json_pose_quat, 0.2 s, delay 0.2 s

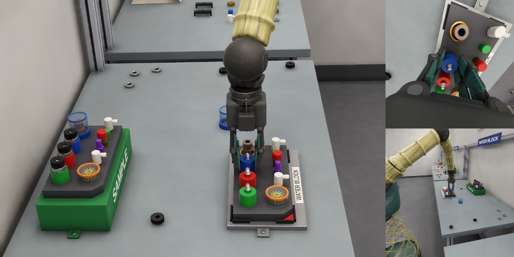R 772 -74 930, 0 1 -100, -89 45 1, 32. Camera 1275 919 1684, -31 -80 -52, -92 39 -5
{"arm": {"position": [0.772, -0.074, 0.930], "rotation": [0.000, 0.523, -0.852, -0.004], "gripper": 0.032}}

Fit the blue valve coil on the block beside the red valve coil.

{"arm": {"position": [0.771, -0.074, 0.919], "gripper": 0.028}}
